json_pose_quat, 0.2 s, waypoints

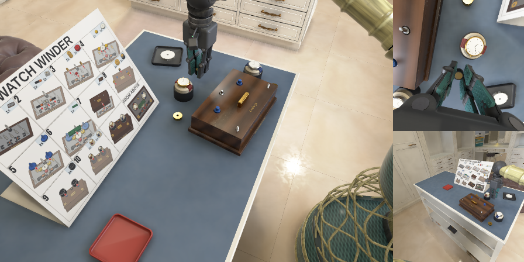R 773 -233 70, 0 1 -100, 87 -49 -1, 17. Base. Camera 768 517 653, 0 -65 -76, -100 -4 3
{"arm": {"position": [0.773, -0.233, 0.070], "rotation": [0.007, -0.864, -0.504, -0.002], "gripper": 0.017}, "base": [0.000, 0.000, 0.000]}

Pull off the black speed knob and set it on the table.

{"arm": {"position": [0.781, -0.244, 0.037], "rotation": [0.003, -0.864, -0.504, -0.004], "gripper": 0.007}}
